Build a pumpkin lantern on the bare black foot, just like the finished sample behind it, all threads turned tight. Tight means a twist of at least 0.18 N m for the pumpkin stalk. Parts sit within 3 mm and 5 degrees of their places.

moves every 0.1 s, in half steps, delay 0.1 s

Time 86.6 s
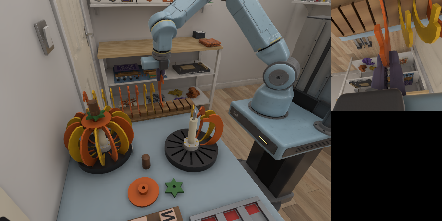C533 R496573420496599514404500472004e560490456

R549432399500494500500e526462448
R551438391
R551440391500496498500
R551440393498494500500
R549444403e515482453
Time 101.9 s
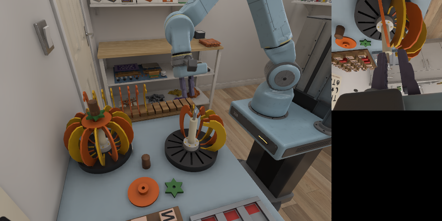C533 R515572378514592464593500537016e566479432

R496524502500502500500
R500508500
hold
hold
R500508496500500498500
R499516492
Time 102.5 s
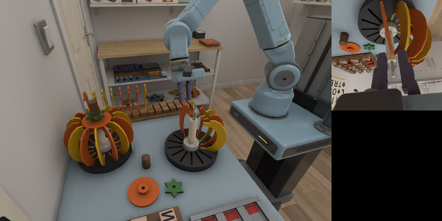C533 R514576379513592464594500535016e563481433

R498526494
R500530498
R500530500
R500528500
R500518500
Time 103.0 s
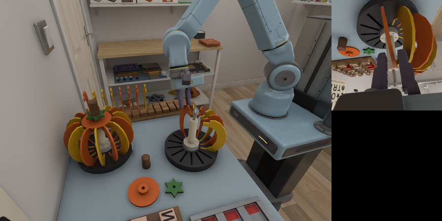C533 R514583378514592464594499535016e558484433

R498510500e492508505
Re494506506
hold
hold
R500500500500502500484
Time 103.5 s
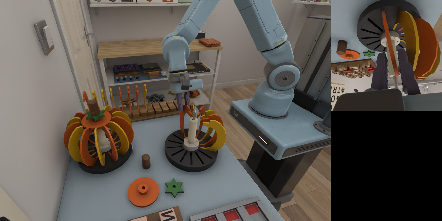C533 R514585378514592464594499535016e557485434

hold
hold
hold
hold
hold
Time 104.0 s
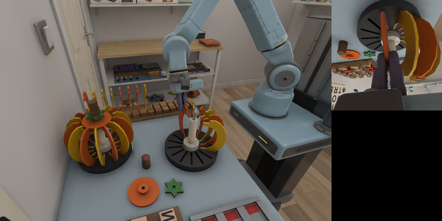C533 R514585378514592463594499534004e557485434

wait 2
R498500500500500500510
R496500500
R494500500
R496500498
R496498498
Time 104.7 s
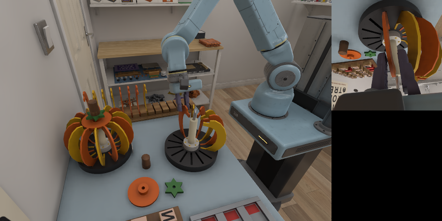C533 R513585378514592463594499534016e557486433

R498496498
hold
hold
R498500500
hold
R500498500
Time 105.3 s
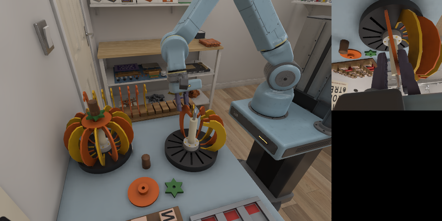C533 R513585378514592463594499534016e557486433

R500490500
R500478500
R500460500
R500446504
R487444517
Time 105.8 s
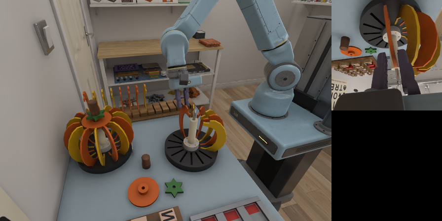C533 R512580378514592463594499534016e560484433

R468454536
R444474560500502500500
R427490579500504500500e471526540
R418500589500506500500e461536546
R416502591
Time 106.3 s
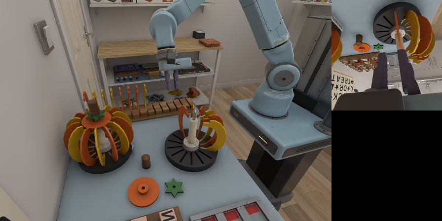C533 R499570392513592463595499532016e558486440

R416500589500504500500
R418502587500504500500
R429510579500504502500
R444518562500504502500
R468528534
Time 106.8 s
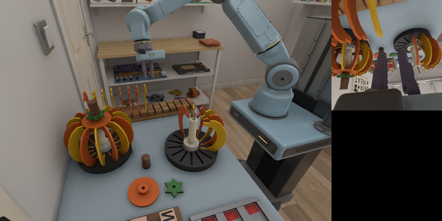C533 R479570414512592462596500529016e549496447

R487532511
R498520500
R500508500
hold
hold
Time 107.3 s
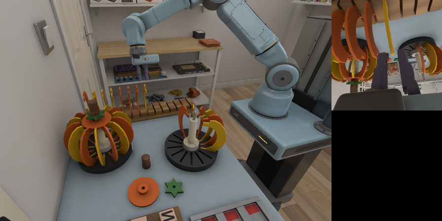C533 R475576418511592462596500528016e545500449

R500520500e495508510
R502540502e489516511
R504546504e491514509
R506536502e495510508
R506520502e498504506
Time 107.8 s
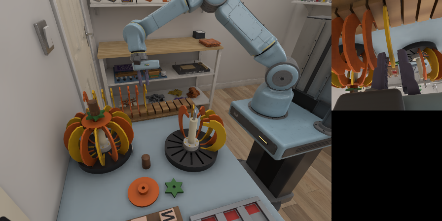C533 R475583419511592462596500528016e543503451

Re500500502
hold
R500500500502500500484
hold
hold
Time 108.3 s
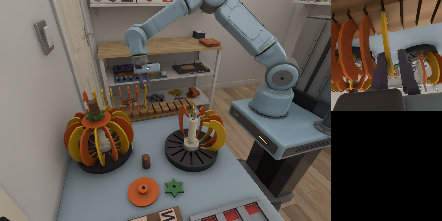C533 R476585419511592463596500528015e543503452

hold
hold
hold
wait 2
R500478500
R502452496
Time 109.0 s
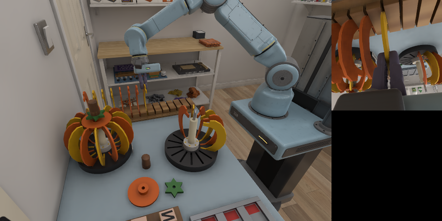C533 R476585419511592463596500528004e544502451

R513436481500496500500
R525432462500488500500
R542436437500480500500
R556444417498474500500e530462470
R562450410498470500500e530466468
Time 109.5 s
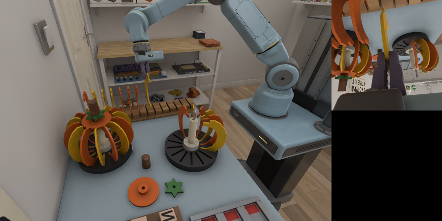C533 R481570411514592464593500536004e549494446

R562452410500470500500e528468464
R562448408500470498500
R562448410500470498500
R558454416500472500500
R551458425500476500500
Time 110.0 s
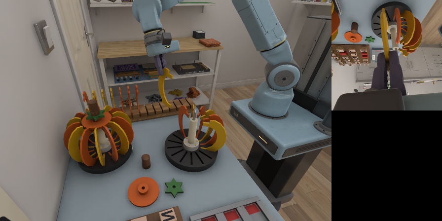C533 R500554384524592470578500562004e559484433

R538470446500482500500
R522482469500488500500
R509492487
hold
hold
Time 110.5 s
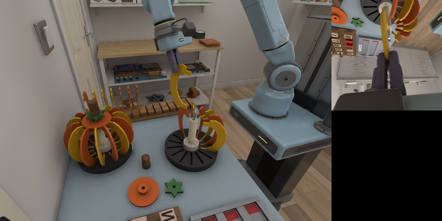C533 R507549374528592473570500571004e561483429

hold
R498516500
R498536498500500498500e482514507
R496568498e471522508
R498596500e466526506
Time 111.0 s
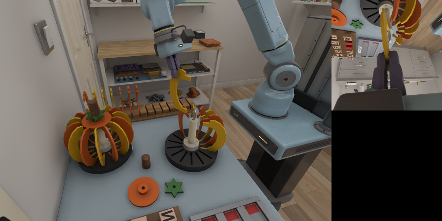C533 R507557373529592473570499571004e557485430

R500608498e462530503
R500602500e460532503
R498578502e468526502
R498548500e480518501
R500522500e490508499
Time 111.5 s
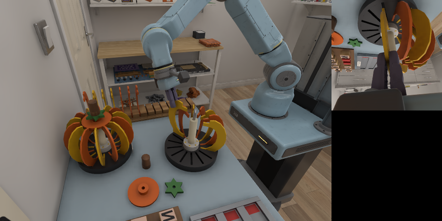C533 R507580373529592473570499571004e548493431

Re498502500
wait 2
R500500500
R500502500502500500500
R500504500
R500508500
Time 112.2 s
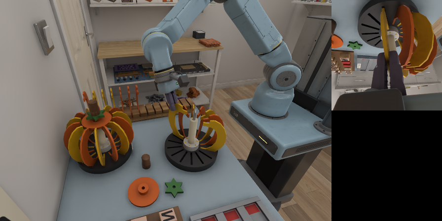C533 R507581373528592474570499571004e547493431

R500512500
R500512500
R500510500
R500510500
R500510500
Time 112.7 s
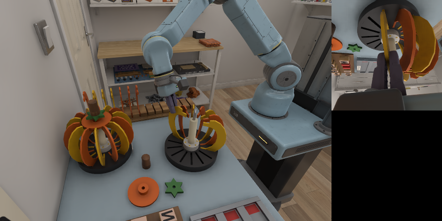C533 R507584373528592474570499571004e546494431

R500508500
hold
R500502500
hold
R500502500500500500510
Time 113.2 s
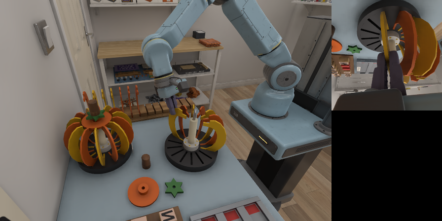C533 R507585373528592474570499571004e546494430

R500502498
R498502498
R496500498
R496498498
R496498496
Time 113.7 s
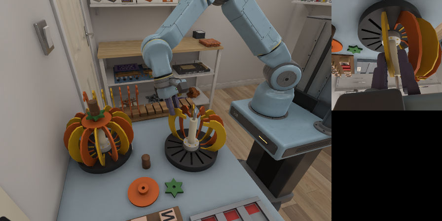C533 R506585373528592474570499571016e545495430

R498496498
hold
hold
hold
R500492498
R500478498
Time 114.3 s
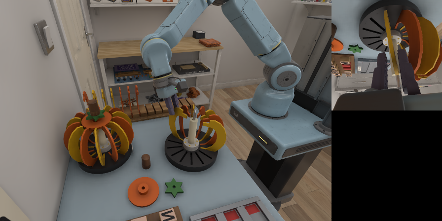C533 R506584372528592474570499571016e545495430

R500458500
R498444504
R485444517500506502500
R467454538500512500500e513492523
R444474564498520500500e498506536
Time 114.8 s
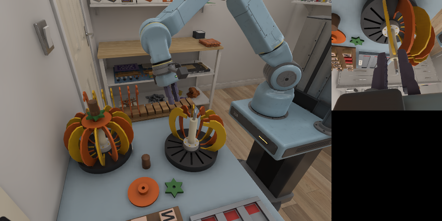C533 R503572375527593473572499569016e551490432

R424492585498528500500e487516541
R418500595500532500500e481524541
R417500599500534500500
R415500599500534500500
R417502597500532502500
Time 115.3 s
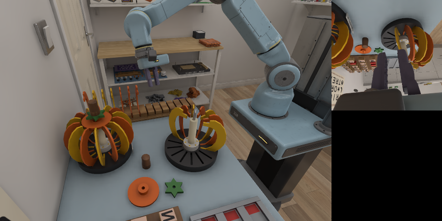C533 R485570396520592467587499550016e547495440

R426508585500528502500
R441516570500522500500
R463528540500514500500
R483534515
R498522502500502502500
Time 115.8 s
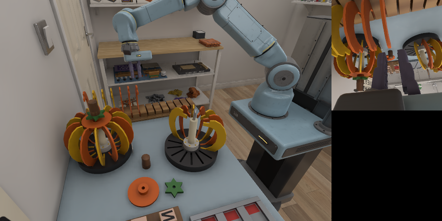C533 R467574417511592463596499528016e539505447

hold
hold
hold
R498522498e493512508
R498542498e489520509
